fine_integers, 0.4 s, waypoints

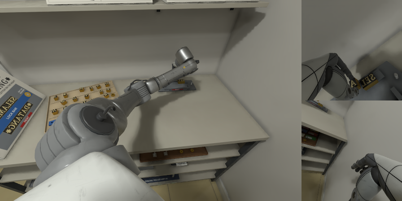R 468 -332 911, 0 0 -100, 91 42 0, 104, tips 9 -10 133, 25 112 135, 6 113 135, -11 113 131. L 761 544 868, 0 0 -100, -58 -81 0, 10, tips 16 -33 134, 16 -69 135, 7 -49 68, -11 -47 60. Base. Head 50 43. Camera 109 64 1373, 47 56 -68, 77 -64 0
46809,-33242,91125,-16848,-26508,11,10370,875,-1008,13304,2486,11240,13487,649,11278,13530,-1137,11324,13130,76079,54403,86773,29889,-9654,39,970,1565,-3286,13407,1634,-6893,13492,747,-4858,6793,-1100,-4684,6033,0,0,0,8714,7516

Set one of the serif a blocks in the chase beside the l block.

46791,-33241,91138,-16844,-26502,-4,10370,877,-993,13308,2491,11221,13493,655,11266,13535,-1140,11305,13136,76016,54403,86566,29894,-9677,100,0,1565,-4987,12905,1935,-5431,13020,744,-4861,6787,-1098,-4691,6035,6,-4,-2,8711,7517
